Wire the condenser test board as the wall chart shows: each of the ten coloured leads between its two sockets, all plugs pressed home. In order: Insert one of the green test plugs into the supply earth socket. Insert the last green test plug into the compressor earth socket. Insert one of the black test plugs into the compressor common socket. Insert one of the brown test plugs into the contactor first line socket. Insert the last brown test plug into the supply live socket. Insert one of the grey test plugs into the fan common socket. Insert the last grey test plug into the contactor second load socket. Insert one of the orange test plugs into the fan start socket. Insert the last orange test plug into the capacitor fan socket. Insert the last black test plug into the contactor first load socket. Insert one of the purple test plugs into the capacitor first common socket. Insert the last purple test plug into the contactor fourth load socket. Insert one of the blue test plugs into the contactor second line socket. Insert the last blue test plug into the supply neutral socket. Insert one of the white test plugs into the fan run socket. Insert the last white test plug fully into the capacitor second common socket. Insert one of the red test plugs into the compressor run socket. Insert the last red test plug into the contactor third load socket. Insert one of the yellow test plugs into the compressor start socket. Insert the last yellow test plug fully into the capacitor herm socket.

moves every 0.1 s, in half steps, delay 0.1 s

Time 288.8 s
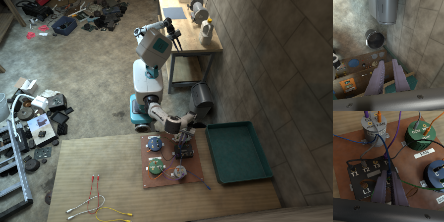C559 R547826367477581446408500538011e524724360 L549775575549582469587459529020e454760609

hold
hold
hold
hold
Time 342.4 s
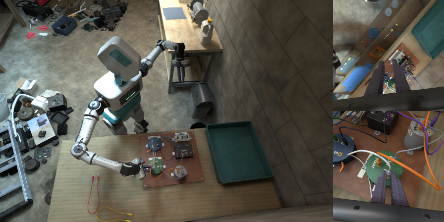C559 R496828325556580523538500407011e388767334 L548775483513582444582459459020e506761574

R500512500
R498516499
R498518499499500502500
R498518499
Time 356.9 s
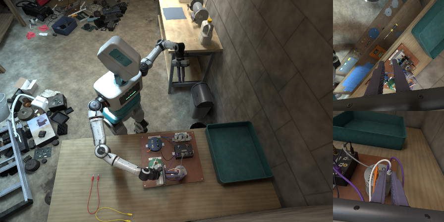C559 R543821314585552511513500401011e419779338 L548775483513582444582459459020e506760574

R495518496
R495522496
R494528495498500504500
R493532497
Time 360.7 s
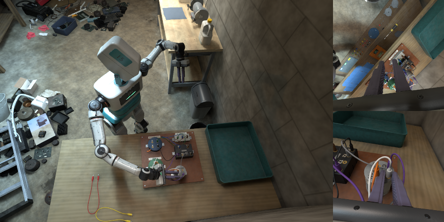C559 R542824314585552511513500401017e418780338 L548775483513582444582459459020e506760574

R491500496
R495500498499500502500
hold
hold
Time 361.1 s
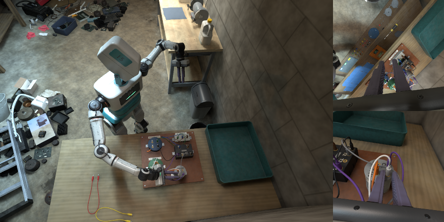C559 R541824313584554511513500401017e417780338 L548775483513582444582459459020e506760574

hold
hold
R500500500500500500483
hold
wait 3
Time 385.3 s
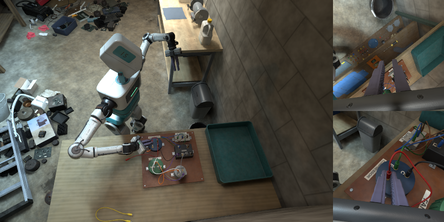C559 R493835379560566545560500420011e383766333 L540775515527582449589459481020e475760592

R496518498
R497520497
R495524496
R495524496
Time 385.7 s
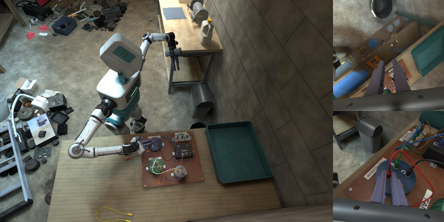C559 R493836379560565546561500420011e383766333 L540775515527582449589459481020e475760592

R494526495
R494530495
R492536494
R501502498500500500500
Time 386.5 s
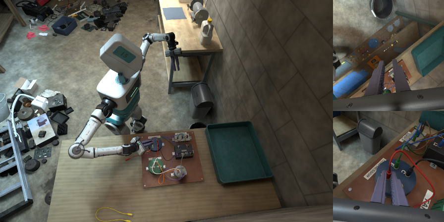C559 R493836379562564546561499421011e383766333 L540775515527582449589459481020e475760592

hold
R502502496499500502510
R502502496499500502509
hold
hold
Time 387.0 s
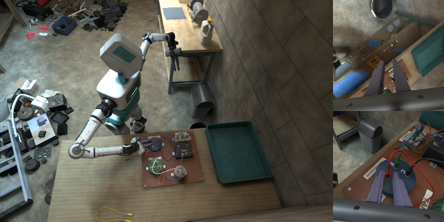C559 R493837378561564546561500421020e383767333 L540775515527582449589459481020e475760592

R497498501
R484482491
R467466476
R451450463
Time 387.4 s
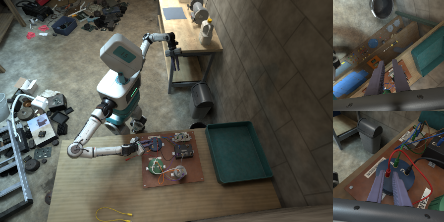C559 R491834377561564546561499420020e382764334 L540775515527582449589459481020e475760592

R443440457
R441440456506498505500
R445446460512496512500
R458462470519494522500
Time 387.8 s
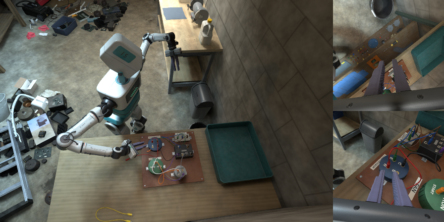C559 R478821367559565548561503421020e371749342 L540775515527582449589459481020e475760592

R474478480522490529500
R481490485519488535500
R482494487517486536500
R482494487513484534500
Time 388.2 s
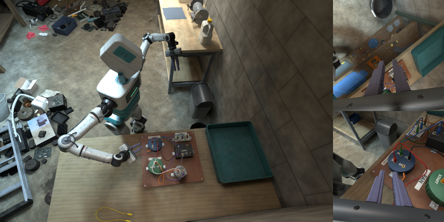C559 R472816362540568561563528427020e373751340 L540775515527582449589459481020e475760592

R483494488507484534500
R483498488502484534500
R482500486499482532500
R484500486496482533500
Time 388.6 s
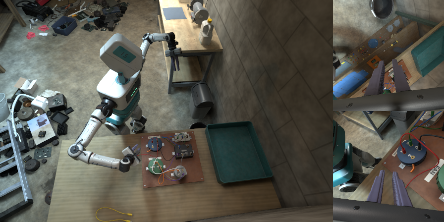C559 R468815360514572568561548437020e384766333 L540775515527582449589459481020e475760592

R485500489492484533500
R487502490490484528500
R489504491488486523500e553514495
R490504493488488521500e538482493
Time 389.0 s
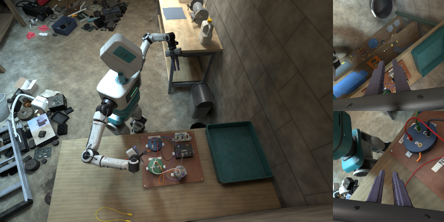C559 R464815357487577563556558441020e402781330 L540775515527582449589459481020e475760592

R489504495487488520500e530460492
R490506493485488519500e530452492
R491508491483488519500e529450493
R490508493479488521500e533452495
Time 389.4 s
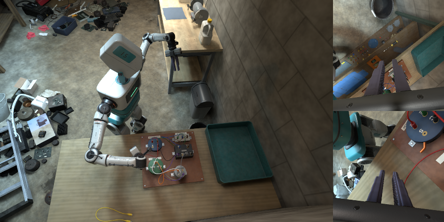C559 R462817355469580552552560439020e409771329 L540775515527582449589459481020e475760592

R488510492474488524500e538452499 Le498496499
R489512491472490523500e540458503
R489512491471490522500e540464505
R490512493469490521500e543468506
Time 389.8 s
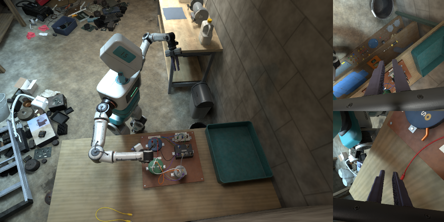C559 R460819354453581535548556433020e415764329 L540775515527582449589459481020e475760592

R492514494468490518500e542472508
R494514495467492516500e540476509
R494514495465494515500e543482511
R495514496465494515500e547486512
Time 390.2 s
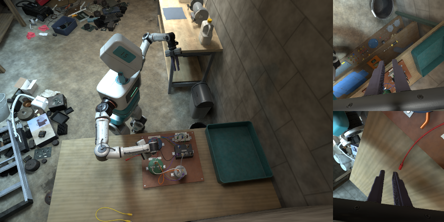C559 R458821352440579510546544423020e424758330 L540775515527582449589459481020e475760592

R495514498463494514500e552484517
R496514498461496513500e552474521
R497514497462498512500e555478524
R497516497461498509500
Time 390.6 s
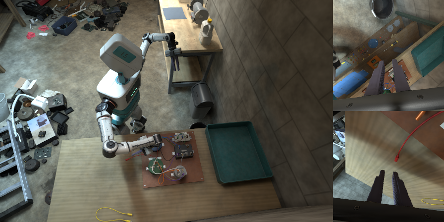C559 R457825351431570483544522413020e439752336 L540775515527582449589459481020e475760592

R496526498461498509500
R496542498465498509500
R498554499473500506500
R500560500487500501500
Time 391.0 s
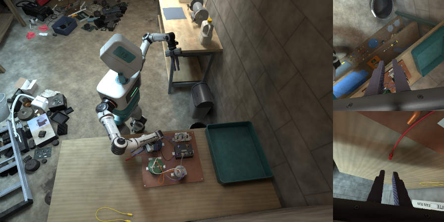C559 R456832351427560466545503411020e448755339 L540775515527582449589459481020e475760592

R500554500
R500528500
R500506500
R500500500
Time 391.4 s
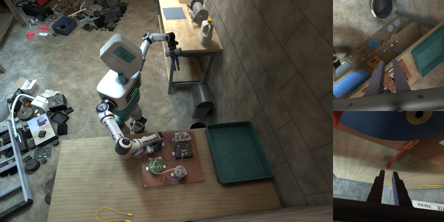C559 R456841351427558463545500411020e452761341 L540775515527582449589459481020e475760592

hold
R495502498500500500506
R482506492501502498500
R469514486502504496500
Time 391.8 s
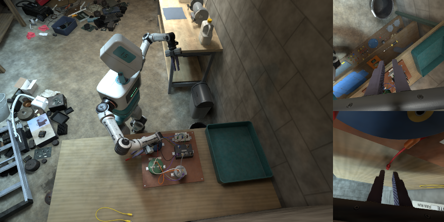C559 R455841351428559464545500411020e452761341 L540775515527582449589459481020e475760592

R458522481502504495500
R457528483502504495500e462500481
R470530489502504496500e475504487
R485526493 Le497496501
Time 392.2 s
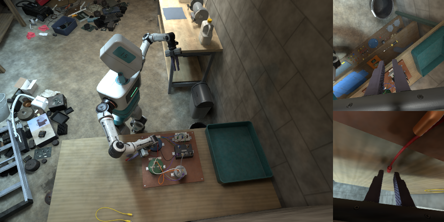C559 R446847347429562467541500409026e443762336 L540775515527582449589459481020e475760592

R493520497
R498510499503500499500
hold
R500502500
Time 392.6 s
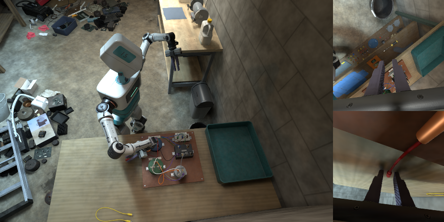C559 R445850346429563468541500409026e442763336 L540775515527582449589459481020e475760592

hold
hold
R500502500500500500474
hold
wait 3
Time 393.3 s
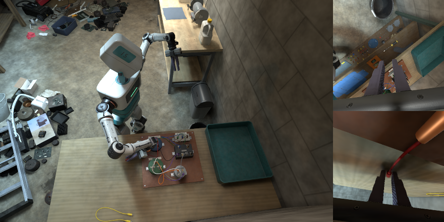C559 R446850346429563468541500409012e442763336 L540775515527582449589459481020e475760592

hold
R500492500498502499500
R500466500493506497500
R500436500484510491500
R502412501475516482500e469446495
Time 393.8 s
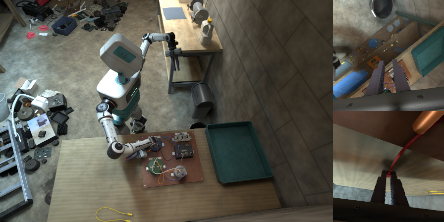C559 R446847346429563468539497408011e441761335 L540775515527582449589459481020e475760592

R504400500468522479500
R511396500466524478500
R519398502467526476500e479442508
R529402504468526475500e493426521
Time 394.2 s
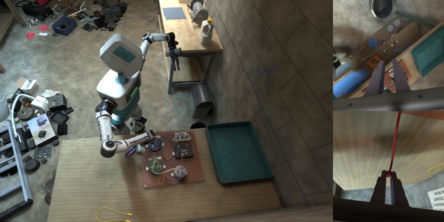C559 R447826346435567463523471407011e433750334 L540775515527582449589459481020e475760592

R542406508468526475500e509420533
R560416512468526473500e524428539
R574426516469524471500e533438543
R581434519472524470500e541450547
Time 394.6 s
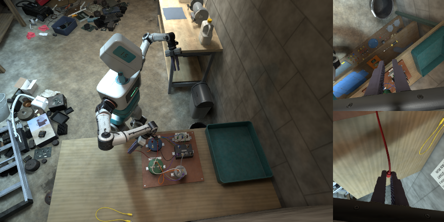C559 R456805348442570459496447415011e434733340 L540775515527582449589459481020e475760592

R585440520473526468500e542456549
R590444520473526468500
R592450519473526466500
R596458515474526464500
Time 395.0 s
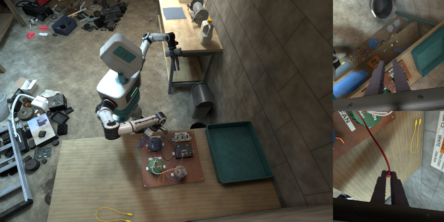C559 R475791353450574454466435432011e443723351 L540775515527582449589459481020e475760592

R601468510475526463500
R606482503476526461500e551494553
R610492499476526461500e553502554
R610500494479528460500e554512550
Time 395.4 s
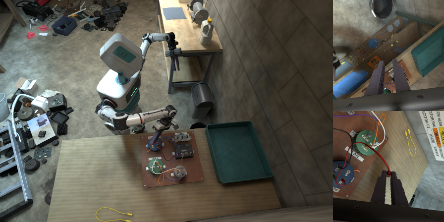C559 R501783355463577449432439459011e458721366 L540775515527582449589459481020e475760592

R611504492481528459500
R611508491482528457500
R611514491482528457500
R609522492485528456500
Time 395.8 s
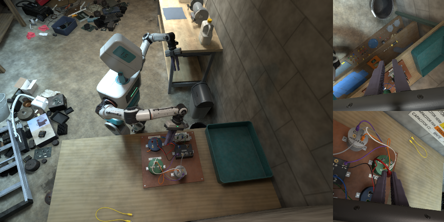C559 R522784354473579446411457482011e468725375 L540775515527582449589459481020e475760592

R601538490486524459500
R589558492490518469500
R574578491493514477500
R556594492494512480500
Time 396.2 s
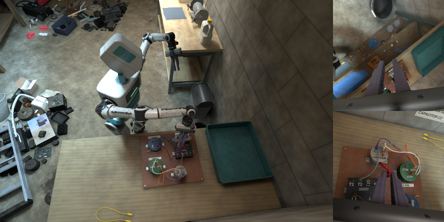C559 R546794353485580442401486505011e482745389 L540775515527582449589459481020e475760592

R538600493495510482500
R518598495496508485500
R506588496499506488500
R501570498501502494500e499530473
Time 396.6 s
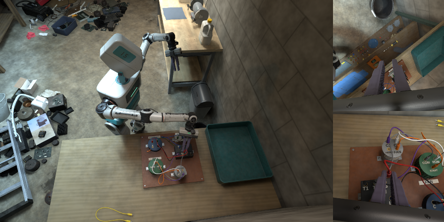C559 R553812352490580440401497513011e485754389 L540775515527582449589459481020e475760592

R500552500e497530481
R502536501
R501520498
R500508500
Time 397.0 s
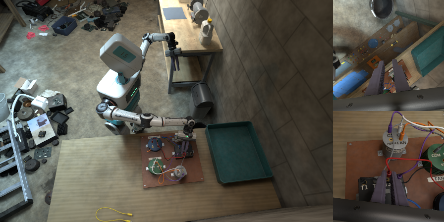C559 R553824352492580441401500514011e485760386 L540775515527582449589459481020e475760592

hold
hold
hold
hold
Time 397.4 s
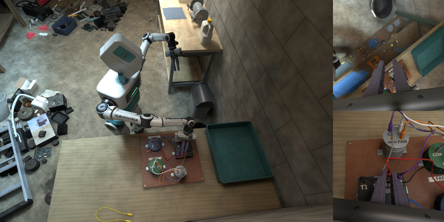C559 R553825352492580441401500514011e485760386 L540775515527582449589459481020e475760592

hold
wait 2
R502496496
R503490493498500499500
R506488487
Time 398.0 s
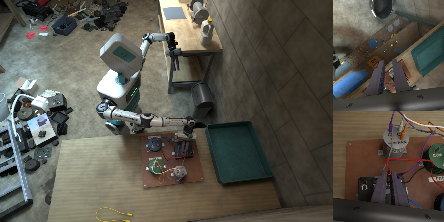C559 R553825352492580441401500514011e485760386 L540775515527582449589459481020e475760592

R506490483
R505504485
R503516488
R501520498
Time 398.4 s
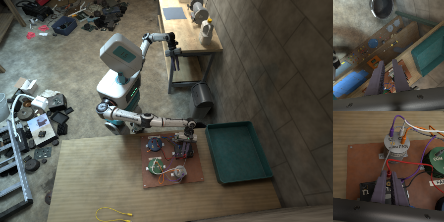C559 R554824349492580440401500514011e485761387 L540775515527582449589459481020e475760592

R499520506
R498516514
R497510521
R497506521
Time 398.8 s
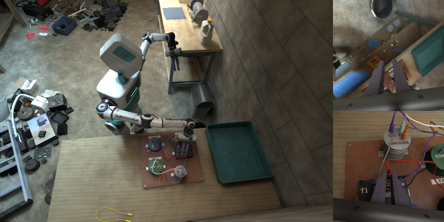C559 R554828351492579440401501514011e485762386 L540775515527582449589459481020e475760592

R497504516
R498502510
hold
R500500500
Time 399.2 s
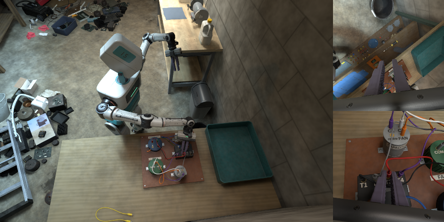C559 R553828353492580440401500514011e485762386 L540775515527582449589459481020e475760592

hold
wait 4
R502504501
R501510503
R499512502
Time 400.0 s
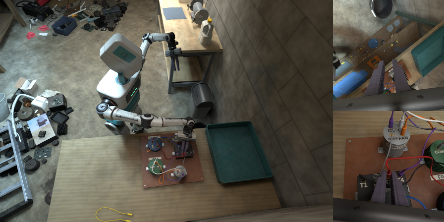C559 R553829353492580440401500514011e485762386 L540775515527582449589459481020e475760592

R500512500
R499516502
R501518503
R501520503
